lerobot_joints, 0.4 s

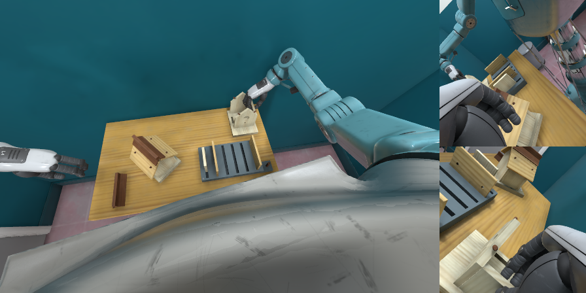R joints 42 30 -21 55 73 -86 -86, 498 -301 98, -2 0 -100, 13 99 0, 11, tips 16 33 125, 21 59 125, 4 59 125. L joints 35 81 -42 110 116 -73 -78, 327 338 239, 0 0 -100, 10 99 0, 38, tips 15 -20 124, 21 -73 125, 4 -73 125. Torso joints 416. Base. Camera 95 -18 651, 42 -13 -90, -29 -96 0
{"right_j1.pos": 41.5, "right_j2.pos": 29.9, "right_j3.pos": -21.1, "right_j4.pos": 55.4, "right_j5.pos": 72.9, "right_j6.pos": -86.3, "right_j7.pos": -85.7, "right_grip.pos": 12, "right_thumb_x.pos": 15.6, "right_thumb_y.pos": 32.8, "right_thumb_z.pos": 124.6, "right_index_x.pos": 21.3, "right_index_y.pos": 58.5, "right_index_z.pos": 125.4, "right_middle_x.pos": 3.8, "right_middle_y.pos": 59.1, "right_middle_z.pos": 125.1, "left_j1.pos": 34.9, "left_j2.pos": 81.1, "left_j3.pos": -42.1, "left_j4.pos": 109.8, "left_j5.pos": 115.9, "left_j6.pos": -72.6, "left_j7.pos": -78.1, "left_grip.pos": 39, "left_thumb_x.pos": 15.3, "left_thumb_y.pos": -20.3, "left_thumb_z.pos": 124.3, "left_index_x.pos": 21.1, "left_index_y.pos": -73.1, "left_index_z.pos": 125.4, "left_middle_x.pos": 4.2, "left_middle_y.pos": -73.1, "left_middle_z.pos": 125.2, "t1.pos": 416.4, "forward.pos": 0.0, "left.pos": 0.0, "turn_left.pos": 0.0}

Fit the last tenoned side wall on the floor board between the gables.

{"right_j1.pos": 41.5, "right_j2.pos": 33.7, "right_j3.pos": -19.1, "right_j4.pos": 70.8, "right_j5.pos": 75.0, "right_j6.pos": -93.4, "right_j7.pos": -73.1, "right_grip.pos": 22, "right_thumb_x.pos": 15.6, "right_thumb_y.pos": 28.8, "right_thumb_z.pos": 124.6, "right_index_x.pos": 21.2, "right_index_y.pos": 64.9, "right_index_z.pos": 125.4, "right_middle_x.pos": 3.9, "right_middle_y.pos": 65.1, "right_middle_z.pos": 125.1, "left_j1.pos": 34.9, "left_j2.pos": 81.1, "left_j3.pos": -42.1, "left_j4.pos": 109.8, "left_j5.pos": 115.9, "left_j6.pos": -72.6, "left_j7.pos": -78.2, "left_grip.pos": 40, "left_thumb_x.pos": 15.3, "left_thumb_y.pos": -20.2, "left_thumb_z.pos": 124.3, "left_index_x.pos": 21.1, "left_index_y.pos": -73.8, "left_index_z.pos": 125.5, "left_middle_x.pos": 4.2, "left_middle_y.pos": -73.1, "left_middle_z.pos": 125.4, "t1.pos": 416.4, "forward.pos": 0.0, "left.pos": 0.0, "turn_left.pos": 0.0}
